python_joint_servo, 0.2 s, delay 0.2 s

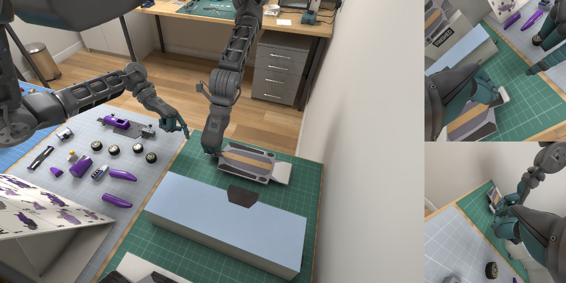R joints -26 14 -73 102 -73 -91 69, 117 -25 909, 18 -42 -89, 98 5 17, 0, tips 33 78 95, 29 110 121, 6 40 64, -10 38 58. L joints 47 29 -102 105 44 -49 -3, 272 -11 899, 1 23 -97, 1 97 23, 0, tips 15 -49 122, 16 -60 124, 6 -45 62, -10 -43 56. Torso joints 730. Base. Camera 468 -461 1470, -27 62 -74, 92 38 -2
right.servo_j([-0.461, 0.242, -1.273, 1.781, -1.282, -1.589, 1.213])
right.gripper.move(0.000)
right.move_thumb(0.033, 0.078, 0.095)
right.move_index(0.029, 0.110, 0.121)
right.move_middle(0.006, 0.040, 0.064)
right.move_ring(-0.010, 0.038, 0.058)
left.servo_j([0.825, 0.498, -1.772, 1.841, 0.766, -0.860, -0.045])
left.gripper.move(0.000)
left.move_thumb(0.015, -0.049, 0.122)
left.move_index(0.016, -0.060, 0.124)
left.move_middle(0.006, -0.045, 0.062)
left.move_ring(-0.010, -0.043, 0.056)
torso.move(0.730)
base.move(0.000, 0.000, 0.000)

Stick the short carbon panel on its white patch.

right.servo_j([-0.461, 0.241, -1.273, 1.778, -1.281, -1.588, 1.214])
right.move_thumb(0.033, 0.078, 0.094)
right.move_index(0.028, 0.109, 0.121)
left.servo_j([0.865, 0.487, -1.782, 1.798, 0.935, -0.832, -0.119])
left.move_thumb(0.016, -0.056, 0.119)
left.move_index(0.017, -0.049, 0.120)
left.move_ring(-0.010, -0.043, 0.055)
